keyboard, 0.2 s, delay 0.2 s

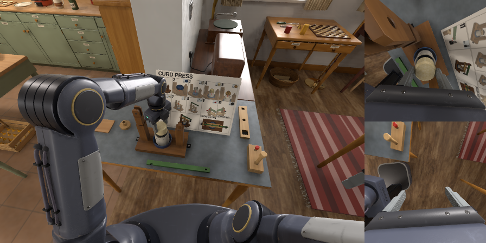R 498 429 144, 0 100 0, 99 0 10, 103. L -99 564 441, -1 100 0, 63 1 78, 55. Base. Head -6 50. Camera 711, 0 77 64, 100 0 0

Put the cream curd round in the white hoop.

L> f17 x2
